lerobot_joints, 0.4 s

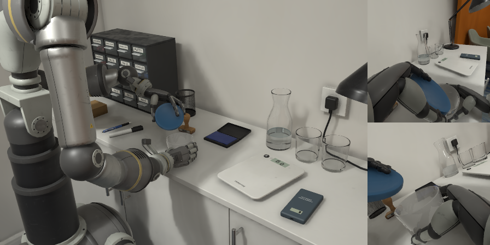R joints -11 19 -21 83 -138 -20 -135, 447 -152 26, 65 68 -34, 75 -64 16, 81, tips 12 -3 105, 17 92 101, 4 89 105, -11 85 102, -23 84 88. L joints 23 17 -45 94 58 -46 7, 454 -95 132, -27 -57 -78, -81 57 -14, 79, tips 11 6 104, 17 -74 108, 3 -97 104, -10 -77 103, -23 -83 88. Torso joints 297. Camera -360 -1010 658, 63 65 -41, 70 -71 -5
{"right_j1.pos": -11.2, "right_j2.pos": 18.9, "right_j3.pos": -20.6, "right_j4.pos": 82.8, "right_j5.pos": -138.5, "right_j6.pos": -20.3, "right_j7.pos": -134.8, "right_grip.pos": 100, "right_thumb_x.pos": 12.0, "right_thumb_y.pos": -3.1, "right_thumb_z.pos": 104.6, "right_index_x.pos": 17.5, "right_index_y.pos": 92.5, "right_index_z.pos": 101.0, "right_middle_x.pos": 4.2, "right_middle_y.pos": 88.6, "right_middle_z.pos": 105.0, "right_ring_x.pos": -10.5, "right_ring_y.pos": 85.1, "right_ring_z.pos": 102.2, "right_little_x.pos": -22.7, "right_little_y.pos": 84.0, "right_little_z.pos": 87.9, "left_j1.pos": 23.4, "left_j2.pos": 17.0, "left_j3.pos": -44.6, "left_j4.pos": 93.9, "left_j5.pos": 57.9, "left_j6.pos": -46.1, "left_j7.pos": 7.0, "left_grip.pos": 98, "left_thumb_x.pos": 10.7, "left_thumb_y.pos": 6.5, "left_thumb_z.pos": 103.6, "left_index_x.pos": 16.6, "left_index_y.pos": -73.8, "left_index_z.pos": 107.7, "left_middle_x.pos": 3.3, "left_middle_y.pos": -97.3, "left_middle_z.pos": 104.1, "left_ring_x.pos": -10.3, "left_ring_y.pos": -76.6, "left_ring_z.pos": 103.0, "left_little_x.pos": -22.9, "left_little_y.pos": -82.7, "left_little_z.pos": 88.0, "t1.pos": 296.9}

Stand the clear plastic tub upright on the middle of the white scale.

{"right_j1.pos": -11.3, "right_j2.pos": 18.8, "right_j3.pos": -20.3, "right_j4.pos": 83.2, "right_j5.pos": -138.5, "right_j6.pos": -19.9, "right_j7.pos": -135.0, "right_grip.pos": 82, "right_thumb_x.pos": 12.1, "right_thumb_y.pos": 28.8, "right_thumb_z.pos": 104.1, "right_index_x.pos": 18.5, "right_index_y.pos": 82.5, "right_index_z.pos": 104.0, "right_middle_x.pos": 2.2, "right_middle_y.pos": 66.1, "right_middle_z.pos": 105.0, "right_ring_x.pos": -9.5, "right_ring_y.pos": 80.1, "right_ring_z.pos": 103.2, "right_little_x.pos": -23.5, "right_little_y.pos": 84.3, "right_little_z.pos": 87.9, "left_j1.pos": 22.3, "left_j2.pos": 17.9, "left_j3.pos": -43.6, "left_j4.pos": 95.2, "left_j5.pos": 57.7, "left_j6.pos": -45.5, "left_j7.pos": 8.1, "left_grip.pos": 80, "left_thumb_x.pos": 12.0, "left_thumb_y.pos": -14.5, "left_thumb_z.pos": 105.1, "left_index_x.pos": 13.5, "left_index_y.pos": -71.8, "left_index_z.pos": 107.7, "left_middle_x.pos": 6.2, "left_middle_y.pos": -69.7, "left_middle_z.pos": 106.6, "left_ring_x.pos": -10.3, "left_ring_y.pos": -81.5, "left_ring_z.pos": 102.1, "left_little_x.pos": -23.0, "left_little_y.pos": -82.7, "left_little_z.pos": 88.0, "t1.pos": 296.9}
